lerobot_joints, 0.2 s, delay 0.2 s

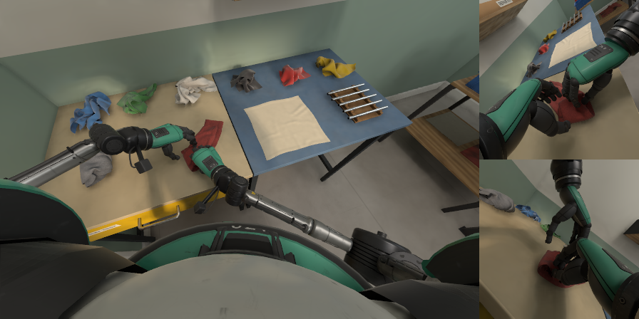R joints 17 16 -69 102 -33 -29 53, 358 184 812, 41 43 -81, 56 58 59, 5, tips 15 37 125, 21 57 126, 4 57 125, -13 57 121, -28 59 109. L joints -21 67 -1 128 64 -37 -11, 376 224 851, 11 -10 -99, -74 65 -15, 55, tips 15 -12 124, 21 -82 125, 4 -82 125, -13 -83 121, -28 -85 109. Torso joints 285. Base. Head 5 57. Camera 103 6 1321, 47 5 -88, 9 -100 -1
{"right_j1.pos": 17.0, "right_j2.pos": 16.0, "right_j3.pos": -68.7, "right_j4.pos": 102.1, "right_j5.pos": -32.8, "right_j6.pos": -28.9, "right_j7.pos": 53.5, "right_grip.pos": 5, "right_thumb_x.pos": 15.2, "right_thumb_y.pos": 37.1, "right_thumb_z.pos": 124.7, "right_index_x.pos": 21.3, "right_index_y.pos": 57.0, "right_index_z.pos": 125.8, "right_middle_x.pos": 4.4, "right_middle_y.pos": 57.2, "right_middle_z.pos": 124.7, "right_ring_x.pos": -12.6, "right_ring_y.pos": 57.4, "right_ring_z.pos": 121.4, "right_little_x.pos": -27.6, "right_little_y.pos": 59.1, "right_little_z.pos": 109.2, "left_j1.pos": -21.1, "left_j2.pos": 66.8, "left_j3.pos": -1.0, "left_j4.pos": 127.9, "left_j5.pos": 63.9, "left_j6.pos": -37.0, "left_j7.pos": -10.6, "left_grip.pos": 57, "left_thumb_x.pos": 14.7, "left_thumb_y.pos": -12.0, "left_thumb_z.pos": 124.2, "left_index_x.pos": 21.2, "left_index_y.pos": -82.0, "left_index_z.pos": 125.3, "left_middle_x.pos": 3.6, "left_middle_y.pos": -81.8, "left_middle_z.pos": 125.1, "left_ring_x.pos": -12.9, "left_ring_y.pos": -82.6, "left_ring_z.pos": 121.4, "left_little_x.pos": -27.5, "left_little_y.pos": -85.2, "left_little_z.pos": 109.5, "t1.pos": 285.3, "forward.pos": 0.0, "left.pos": 0.0, "turn_left.pos": 0.0, "pan.pos": 5.1, "tilt.pos": 56.9}

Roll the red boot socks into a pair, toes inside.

{"right_j1.pos": 16.9, "right_j2.pos": 15.9, "right_j3.pos": -68.7, "right_j4.pos": 102.1, "right_j5.pos": -32.9, "right_j6.pos": -29.0, "right_j7.pos": 53.5, "right_grip.pos": 6, "right_thumb_x.pos": 15.3, "right_thumb_y.pos": 37.0, "right_thumb_z.pos": 124.8, "right_index_x.pos": 21.3, "right_index_y.pos": 57.2, "right_index_z.pos": 125.8, "right_middle_x.pos": 4.3, "right_middle_y.pos": 57.3, "right_middle_z.pos": 124.7, "right_ring_x.pos": -12.5, "right_ring_y.pos": 57.8, "right_ring_z.pos": 121.4, "right_little_x.pos": -27.6, "right_little_y.pos": 59.1, "right_little_z.pos": 109.2, "left_j1.pos": -27.1, "left_j2.pos": 67.8, "left_j3.pos": 3.6, "left_j4.pos": 128.1, "left_j5.pos": 66.7, "left_j6.pos": -33.3, "left_j7.pos": -13.6, "left_grip.pos": 58, "left_thumb_x.pos": 14.8, "left_thumb_y.pos": -11.6, "left_thumb_z.pos": 124.2, "left_index_x.pos": 21.2, "left_index_y.pos": -82.4, "left_index_z.pos": 125.3, "left_middle_x.pos": 3.7, "left_middle_y.pos": -81.3, "left_middle_z.pos": 125.1, "left_ring_x.pos": -12.8, "left_ring_y.pos": -83.0, "left_ring_z.pos": 121.4, "left_little_x.pos": -27.4, "left_little_y.pos": -85.3, "left_little_z.pos": 109.5, "t1.pos": 285.3, "forward.pos": 0.0, "left.pos": -0.1, "turn_left.pos": 0.0, "pan.pos": 5.0, "tilt.pos": 56.9}
